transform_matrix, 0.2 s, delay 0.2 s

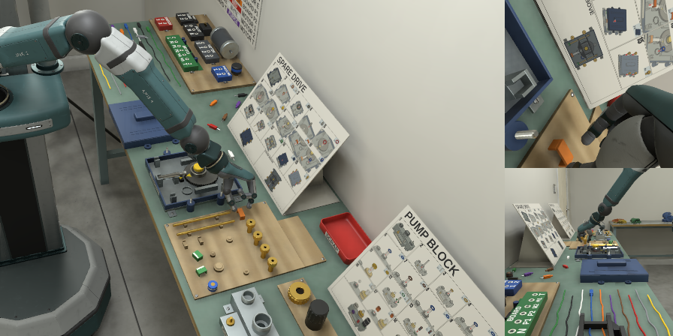R 461 587 40, 46 1 -89, 6 100 4, 14, tips 15 26 124, 15 67 126, 6 44 74. Base. Camera 1366 91 1109, -65 36 -67, 39 91 12
matrix: -0.885 0.058 0.462 0.461 0.071 0.997 0.010 0.587 -0.460 0.041 -0.887 0.040; gripper: 0.014; thumb: 0.015 0.026 0.124; index: 0.015 0.067 0.126; middle: 0.006 0.044 0.074
base: 0.000 0.000 0.000

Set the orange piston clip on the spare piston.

matrix: -0.885 0.058 0.461 0.461 0.071 0.997 0.010 0.587 -0.460 0.041 -0.887 0.020; gripper: 0.015
